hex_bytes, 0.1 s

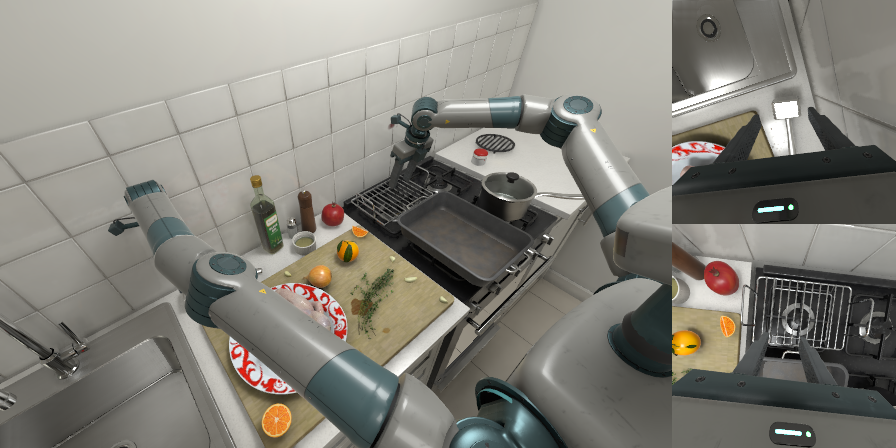R 189 611 888, -15 97 19, 81 1 59, 56. L -460 665 549, -7 100 -4, -49 0 87, 88. Base. Camera 788, -3 67 74, 100 4 0

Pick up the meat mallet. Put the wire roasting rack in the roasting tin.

87A885897800800800900800800800800800800502800800800
